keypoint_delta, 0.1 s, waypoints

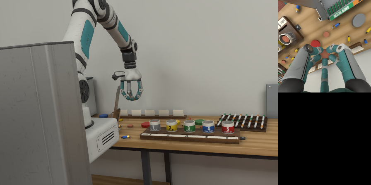R -55 277 1368, 0 100 0, 27 0 96, 23, tips 0 -20 146, 20 -7 145, 12 16 145, -11 15 146, -17 -6 144. Base. Camera 427, -2 18 98, 100 9 0

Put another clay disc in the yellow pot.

R572497425506499514494499488t500509495i493502497m495494496r505490494l506503497 B500500500
